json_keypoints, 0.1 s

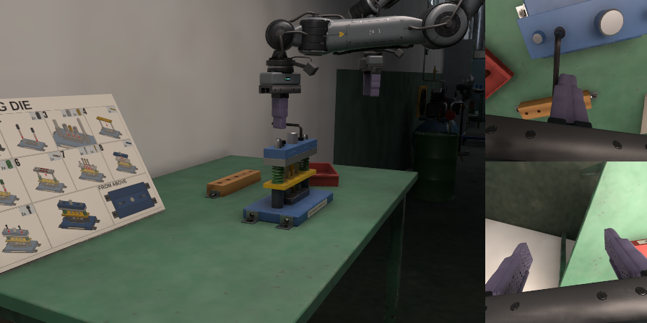R 245 -304 1101, 0 0 -100, 0 100 0, 94. L 586 208 1043, 0 1 -100, 76 65 1, 0. Base. Camera 647 1360 1160, 2 -98 -18, -100 -3 0
{"right": {"points": [244.6, -304.5, 1221.5, 244.6, -361.4, 1101.5, 244.6, -247.4, 1101.5]}, "left": {"points": [585.6, 206.3, 1163.4, 593.2, 214.0, 1043.5, 577.9, 201.1, 1043.4]}, "base": [0.0, 0.0, 0.000]}

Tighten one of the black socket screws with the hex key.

{"right": {"points": [244.5, -306.1, 1222.0, 244.5, -363.2, 1102.0, 244.5, -249.2, 1101.9]}, "left": {"points": [576.8, 192.4, 1162.4, 584.7, 199.0, 1042.5, 569.1, 185.9, 1042.4]}, "base": [0.1, -0.3, -0.001]}
